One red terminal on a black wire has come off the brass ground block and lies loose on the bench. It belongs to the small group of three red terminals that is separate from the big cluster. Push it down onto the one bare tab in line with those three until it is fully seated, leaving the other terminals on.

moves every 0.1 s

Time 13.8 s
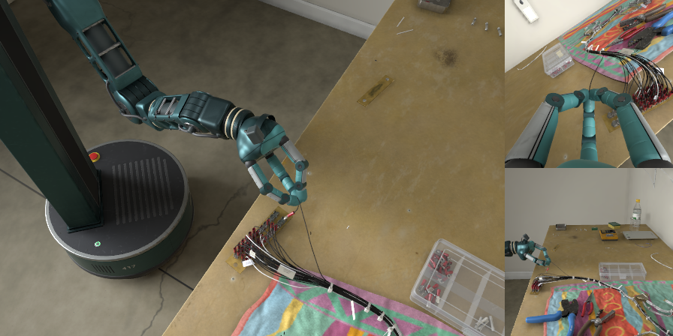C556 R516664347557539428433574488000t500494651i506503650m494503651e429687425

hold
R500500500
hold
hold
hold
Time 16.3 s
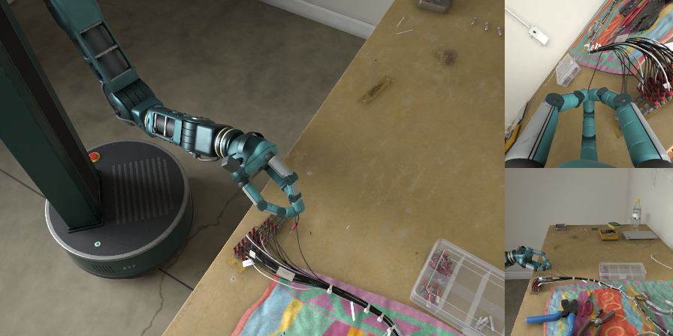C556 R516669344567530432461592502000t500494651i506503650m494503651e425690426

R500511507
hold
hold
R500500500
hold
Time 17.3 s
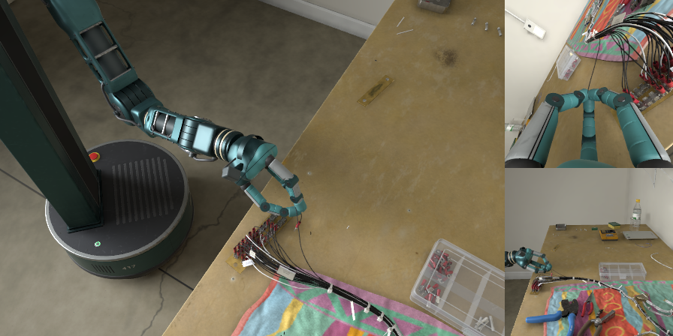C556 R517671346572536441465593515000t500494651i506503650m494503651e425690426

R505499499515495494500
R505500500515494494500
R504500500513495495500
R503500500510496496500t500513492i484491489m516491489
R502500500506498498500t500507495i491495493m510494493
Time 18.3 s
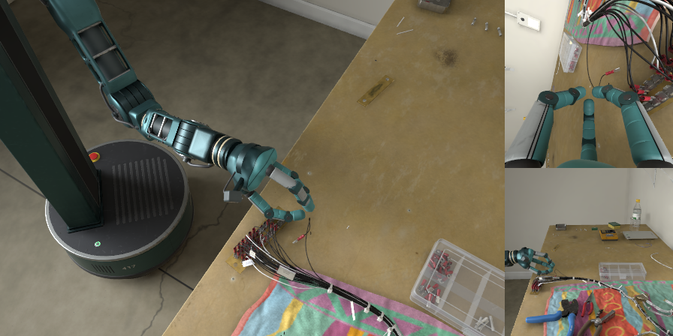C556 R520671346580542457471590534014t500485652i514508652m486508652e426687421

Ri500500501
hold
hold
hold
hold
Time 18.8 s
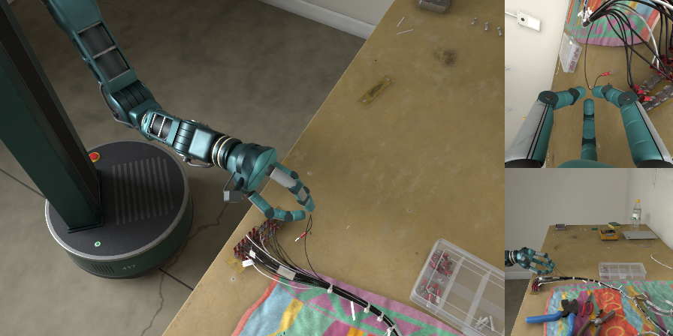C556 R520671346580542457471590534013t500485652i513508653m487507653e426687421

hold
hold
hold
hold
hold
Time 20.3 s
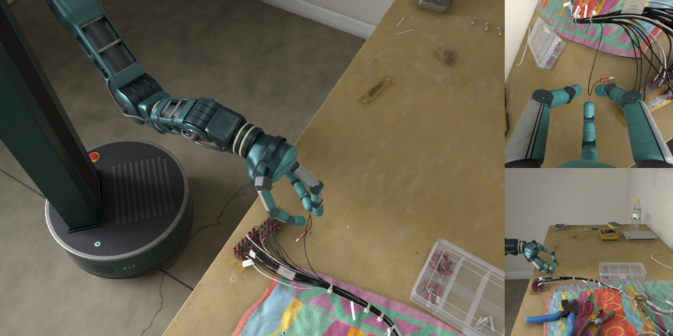C556 R521671344559566454437574525025t500479652i517510653m482510653e434677416

R502500498497500518500
R501500499496500517500
R501500499496499517500
R501500499497499517500
R502499498497499517500
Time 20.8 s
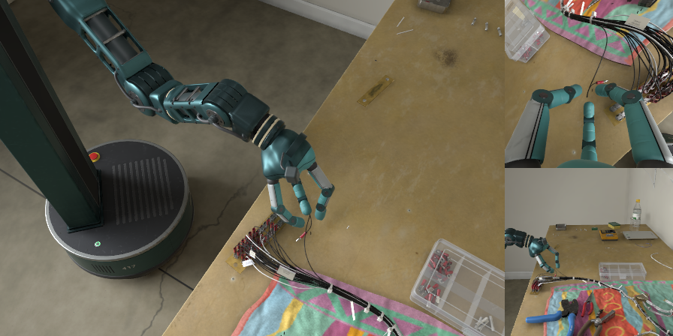C556 R521672343534579449415549519026t500479652i518510653m481511653e442668414

R502501499497499517500
R502501499497499517500
R501501498496499517500
R501501498496499517500
R501501498497499517500
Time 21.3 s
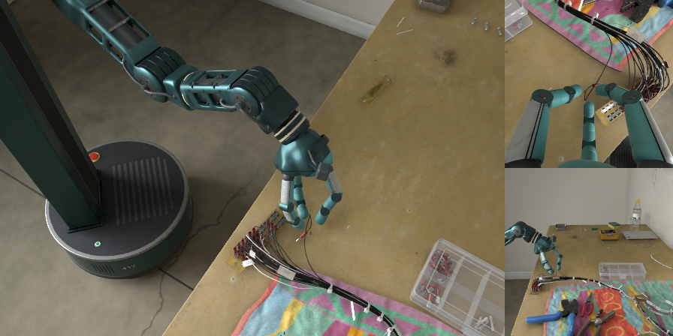C556 R521673342510582444404522515026t500479652i518510653m481511653e449656414

R501501499497499517500
R501502499496499516500
R501502498497500512500
R501501498499500507500
R500501498500500503500
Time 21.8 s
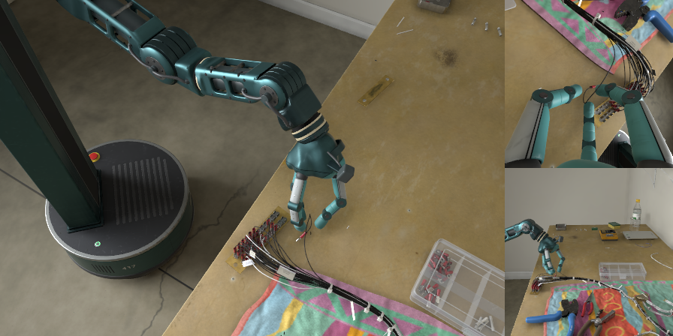C556 R521674341493580440401502514026t500479652i518510653m481511653e455644414

hold
hold
hold
R501501496
R501502492
R501502492
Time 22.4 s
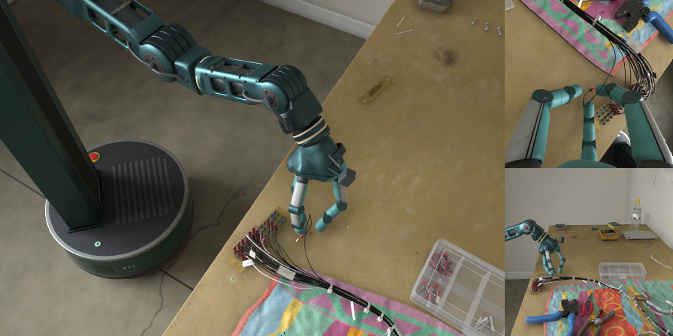C556 R522674339493580440401501514026t500479652i518510653m481511653e456641413

R501502494
R501501497499500500500
hold
R500500501500500500500
Rt500503500i496498499m503498499
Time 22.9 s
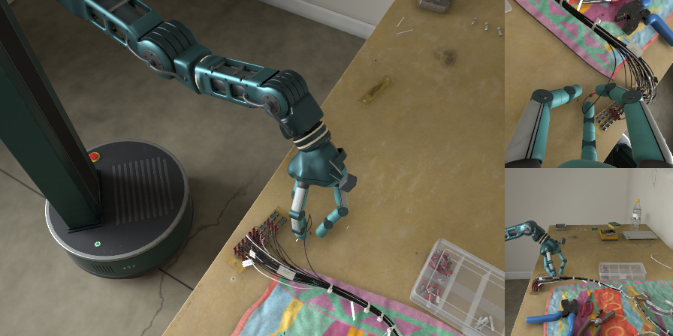C556 R522675337493580440401501514026t500479652i518510653m481511653e456639413

Rt500505500i495497499m505497499
Rt500505500i495497500m505497500
Rt500505500i496498500m504498500
Rt500505500i496498500m504498500
Rt500505500i495497500m504498500
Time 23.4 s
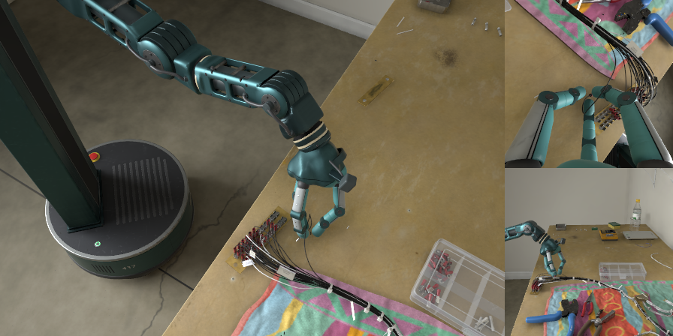C556 R522675337493580440401501514012t500486652i512507653m487507652e456639413

Rt500505500i495497500m504498500
Rt500505500i495497500m504498500
Rt500505500i495497500m504497500
Rt500505500i495497500m505497500
Rt500506500i498499499m503498500
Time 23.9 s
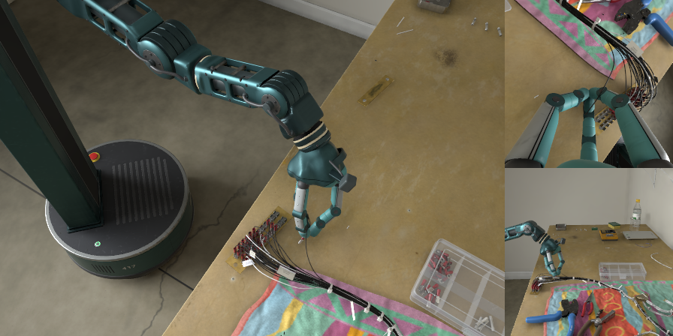C556 R522675337493580440401501514001t500492653i507504654m492505653e456639413

Rt500507499m500500499
Rt500506497i491495495m507496496
Rt500508495i487492493m511494494
hold
Ri488493494
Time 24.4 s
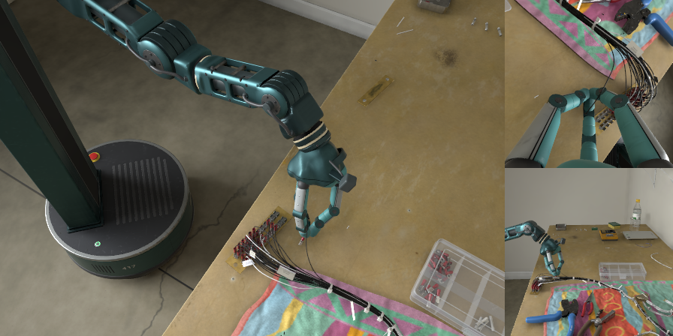C556 R522675337493580440401501514000t500494654i506504654m494504653e456639413

hold
Rt500509495i487493493m510494495
Rt500510495i486492492m511494494
Rt500511494i485491491m512493493
Rt500512494i484491490m513493492
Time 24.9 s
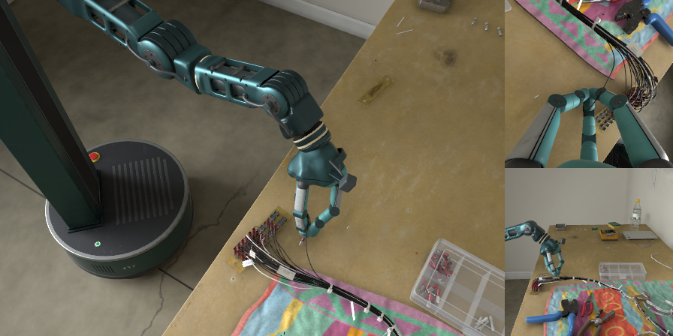C556 R522675337493580440401501514000t500493654i506503654m494503653e456639413

R500498501501499499500t500513493i483490489m514492491
R497492504504495496500t500514492i482489488m515491490
R494488507506490493500t500514492i481489487m516491489
R491490510507488491500t500515491i480488486m517490488
R490494511508487490500t500516490i479488485m518490487
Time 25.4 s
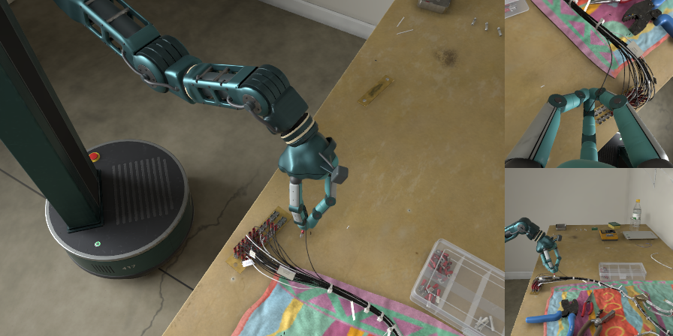C556 R520671340506584446400509503000t500494653i506503654m494503653e451648411

R490497512508487491500t500517490i478487484m519489486
R490498513508488491500i477487483m520488485
R490499514508488491500t500518489i476486482m521488485
R490499513508488491500t500519488i475486481m522487483
R490499513508488491500t500520488i474485480m523487483
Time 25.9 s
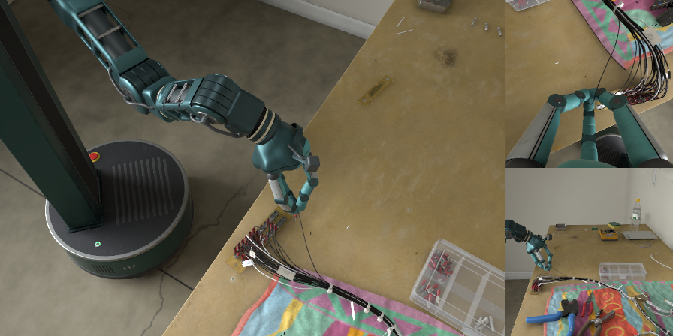C556 R516670348531587462405527483000t500494653i506503654m494503653e441659407

R490499513508488491500t500521487i473485479m524486482
R491499512507489492500i472484478m525486481
R493499509506491494500t500522486i472484477m526485480
R496499505504494496500t500523486i471483476m526485479
Rt500524485i470483475m527484478
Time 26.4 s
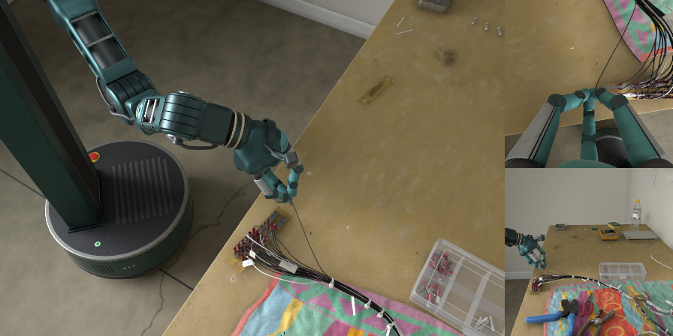C556 R512670353548585479414541471000t500494653i505503654m494503653e435663403

Rt500525484i469482474m528484477
R500500501t500525483i468482472m529483475
R497500500501502501500t500526482i467481471m530483474
R489501496504507501500t500527482i467481470m530482473
R482501492507512501500t500527481i466480469m531482472
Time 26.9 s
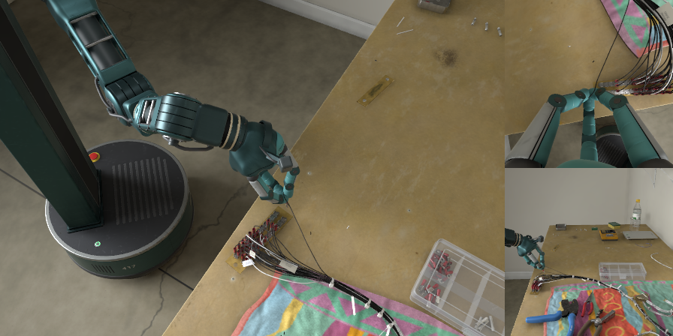C556 R509670352546587480412541478000t500494653i505503654m495503653e434664403

R478501489508514500500t500528481i465480468m532482471
R479501489508512500500t500529480i464479467m533481470
R483503490505509500500t500526482i467481471m530483474
R488504491503505501500t500520487i474485479m524486482
R493504493t500516491i479488485m518490487
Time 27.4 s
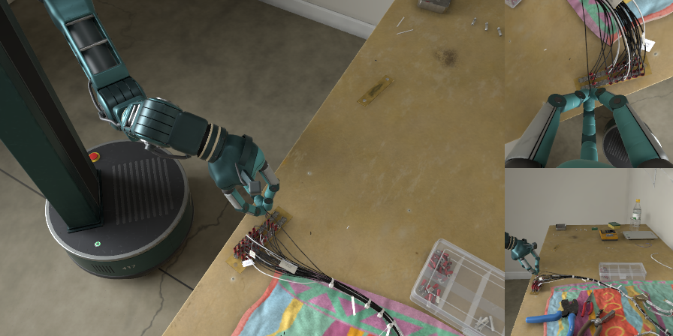C556 R501672346542589482409542497000t500494653i505503654m494503653e430666402

R495502494500501500500
hold
hold
hold
hold
R501500500502504502500
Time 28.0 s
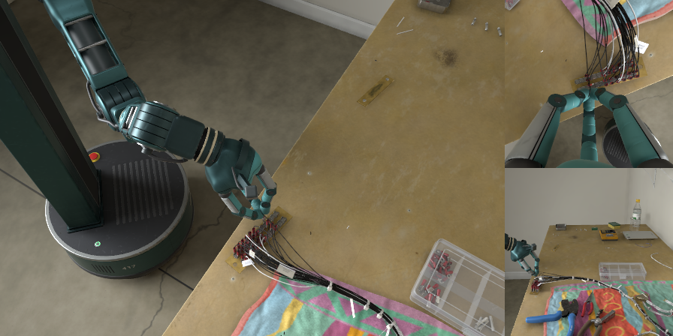C556 R500672345542589481409542497000t500494653i505503654m494503653e429665401

R502500499505508503500
R503499499506511504500
R502500498506512504500
R502500498505510503500m519489487
R502500499504508503500t500517490i478487484m520489486
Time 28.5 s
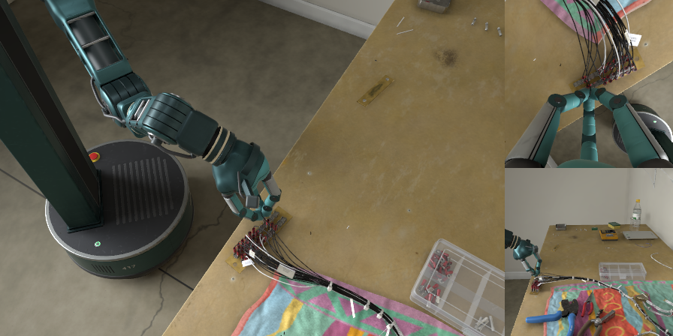C556 R501672345533593483408536517000t500494653i505503654m494503653e433662401

Rt500518490i477487483
Rt500518489i476486482m521488485
R499500500500500500500t500519489m522487484
Rt500520488i475486481
Ri474485480m523487483
Rt500521487i474485479m524486482
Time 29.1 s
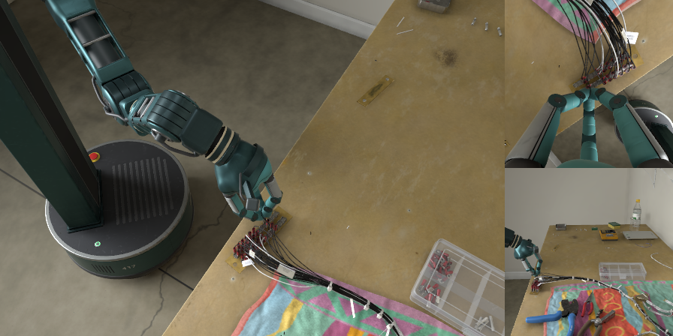C556 R501672345531594484408534521000t500494653i505503654m494503653e434661401

R502500499503500503500i473484478m525486481
R504500496508500509500t500522486i472484477m525485480
R504499496509500510500
R502500498t500524484i470482474m528484477
R500502500t500523485i471483476m526485479
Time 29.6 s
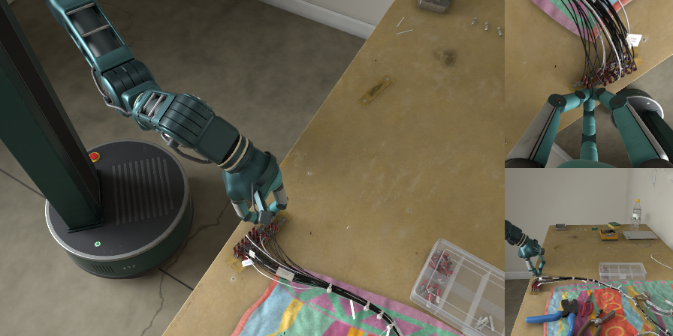C556 R502673343521598493405522524000t500494653i505503654m494503652e437650398

R499503501t500517490i478487484m519489486
Rt500516491i479488485m518490487
R500501500
hold
hold
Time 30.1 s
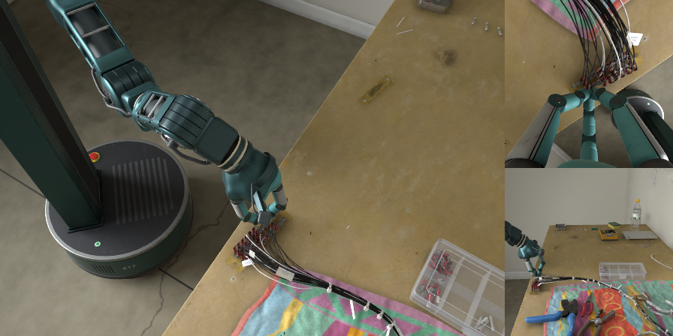C556 R502673344521598493405522524000t500494653i505503654m494503653e437651398

hold
R500502500
R499503500
R499505500
R499505500
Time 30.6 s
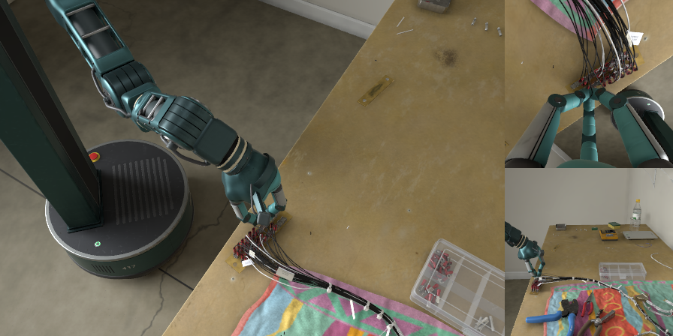C556 R501674344521597493405522524000t500494653i505503654m494503653e437652398

Rt500518490i477487483m520488486
Rt500520488i474485480m523487483
Rt500523485i471483476m526485479
Rt500526483i468481472m529483475
Rt500528480i465480467m532482471
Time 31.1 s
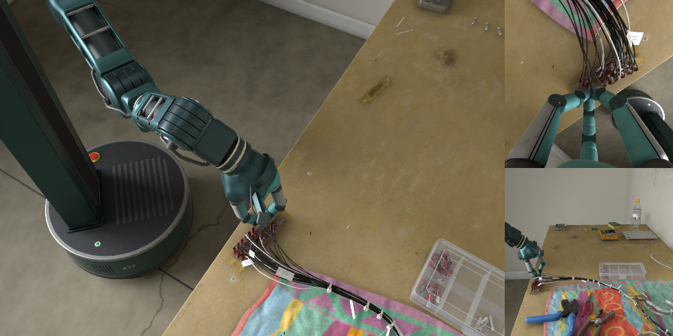C556 R501674344521597492405523524000t500494653i505503654m494503652e437652399

Rt500530478i463479463m534480467
hold
hold
R500504502496497499500t500532476i461477460m536479464
R499504503491493498500t500534474i460477457m538478461
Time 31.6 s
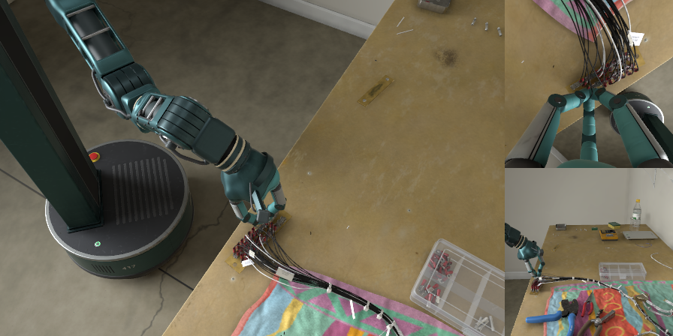C556 R501674344522597491405524522000t500494653i505503654m495503652e436654399

R499504503489491498500i459476456m538478460
R499504503489491497500
R499504503489492497500
R499503502489492497500
R500502501493495498500
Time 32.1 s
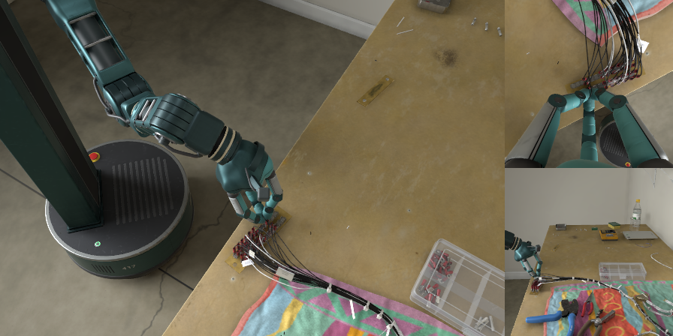C556 R501675345530592475405532502000t500494653i505503654m495503652e433664403

Rt500534473
hold
hold
R500498500t500533474i460477457m538478461
R500495501502502500500t500533475i460477458m537479462
